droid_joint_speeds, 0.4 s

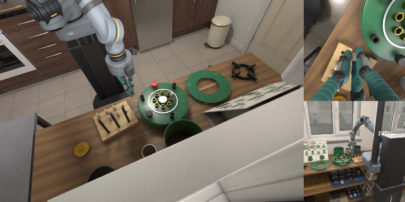R joints 22 -55 45 101 -10 39 34, 531 149 145, 0 0 -100, 20 98 0, 11. Torso joints 822. Base. Camera 1011 122 687, -56 15 -82, 38 92 -9

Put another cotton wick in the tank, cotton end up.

[-0.49, 0.24, 0.04, -0.52, -0.16, 0.58, 0.09, 0.94, 0.000, 0.000, 0.000, 0.000]
